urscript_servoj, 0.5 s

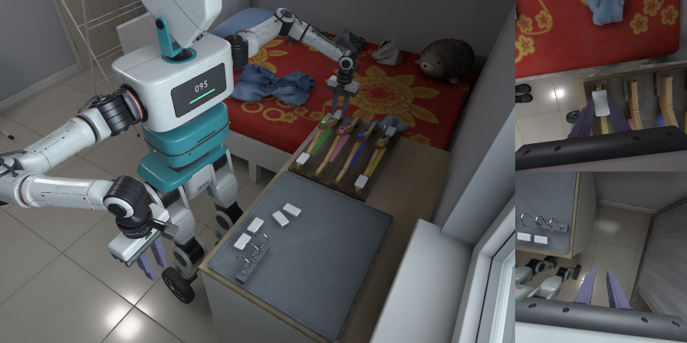R joints 117 77 -108 108 -82 96 -159, 398 -404 1029, 0 0 -100, 17 -99 0, 26. L joints 87 101 -112 82 94 -66 -100, 264 658 834, 0 0 -100, 99 15 0, 33. Torso joints 395. Base. Camera 871 -559 1772, -48 53 -70, 75 66 -2
servoj([2.0366, 1.3423, -1.8827, 1.8852, -1.4262, 1.6754, -2.7791]) # right
rq_move(203) # right
servoj([1.5219, 1.7559, -1.9478, 1.4375, 1.6424, -1.1493, -1.7521]) # left
rq_move(190) # left
set_torso([0.395])
set_base([0.000, 0.000, 0.0000])

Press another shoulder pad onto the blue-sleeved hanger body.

servoj([2.0358, 1.3440, -1.8831, 1.8861, -1.4270, 1.6743, -2.7799]) # right
servoj([1.5310, 1.7827, -1.8910, 1.4676, 1.6197, -1.2117, -1.7418]) # left
rq_move(160) # left
set_base([0.000, 0.000, 0.0004])
